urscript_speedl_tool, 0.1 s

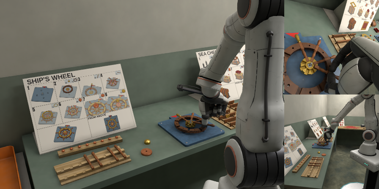R 275 571 1020, 0 100 0, 41 0 91, 0, tips 24 54 155, 26 77 157, 9 64 89, -14 61 80, -31 59 73. Base. Camera 603, 0 38 92, 100 1 0

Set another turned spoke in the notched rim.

speedl(in_tool([0.000, 0.000, 0.000, 0.00, 0.00, 0.00]), a=5)
rq_move(255)
set_thumb([0.010, -0.011, 0.007])
set_index([0.002, 0.016, 0.010])
set_middle([0.000, 0.000, 0.000])
set_ring([0.000, 0.000, 0.000])
set_little([0.000, 0.000, 0.000])
set_base([0.000, 0.000, 0.00])
